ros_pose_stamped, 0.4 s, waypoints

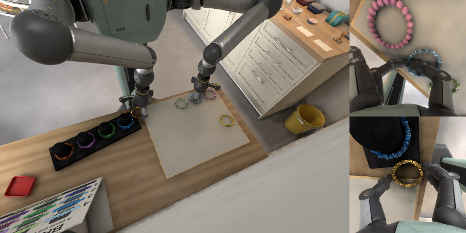R 353 -78 26, 2 -20 -98, -99 -14 1, 67, tips 0 -43 145, 23 38 147, 0 42 147, -23 102 129. L 353 262 9, -8 9 -99, 69 -72 -12, 4, tips 0 12 128, 23 -99 132, 0 -10 131, -23 -103 129. Base. Camera 780 -141 713, -42 28 -86, 40 91 9
right_pose: {position: {x: 0.3528, y: -0.0779, z: 0.0261}, orientation: {x: 0.752, y: -0.651, z: 0.071, w: 0.069}}
right_gripper: {position: 0.0674}
right_thumb: {thumb_x: 0.0000, thumb_y: -0.0432, thumb_z: 0.1452}
right_index: {index_x: 0.0230, index_y: 0.0376, index_z: 0.1470}
right_middle: {middle_x: 0.0000, middle_y: 0.0419, middle_z: 0.1469}
right_ring: {ring_x: -0.0230, ring_y: 0.1024, ring_z: 0.1290}
left_pose: {position: {x: 0.3529, y: 0.2616, z: 0.0091}, orientation: {x: -0.926, y: -0.372, z: 0.022, w: 0.057}}
left_gripper: {position: 0.0044}
left_thumb: {thumb_x: 0.0000, thumb_y: 0.0121, thumb_z: 0.1284}
left_index: {index_x: 0.0230, index_y: -0.0995, index_z: 0.1320}
left_middle: {middle_x: 0.0000, middle_y: -0.0100, middle_z: 0.1312}
left_ring: {ring_x: -0.0230, ring_y: -0.1026, ring_z: 0.1290}
base: {forward: 0.0000, left: 0.0000, turn_left: 0.000}

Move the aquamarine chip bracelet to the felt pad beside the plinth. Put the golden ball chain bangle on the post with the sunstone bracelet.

right_pose: {position: {x: 0.3528, y: -0.0778, z: 0.0260}, orientation: {x: 0.752, y: -0.651, z: 0.071, w: 0.070}}
right_gripper: {position: 0.0497}
right_thumb: {thumb_x: 0.0000, thumb_y: -0.0270, thumb_z: 0.1430}
right_index: {index_x: 0.0230, index_y: 0.0265, index_z: 0.1455}
right_middle: {middle_x: 0.0000, middle_y: 0.0284, middle_z: 0.1455}
right_ring: {ring_x: -0.0230, ring_y: 0.0933, ring_z: 0.1365}
left_pose: {position: {x: 0.3520, y: 0.2623, z: 0.0077}, orientation: {x: -0.926, y: -0.372, z: 0.022, w: 0.058}}
left_gripper: {position: 0.0004}
left_thumb: {thumb_x: 0.0000, thumb_y: 0.0101, thumb_z: 0.1272}
left_index: {index_x: 0.0230, index_y: -0.0993, index_z: 0.1312}
left_middle: {middle_x: 0.0000, middle_y: -0.0039, middle_z: 0.1279}
left_ring: {ring_x: -0.0230, ring_y: -0.0983, ring_z: 0.1324}
base: {forward: -0.0001, left: -0.0001, turn_left: 0.000}
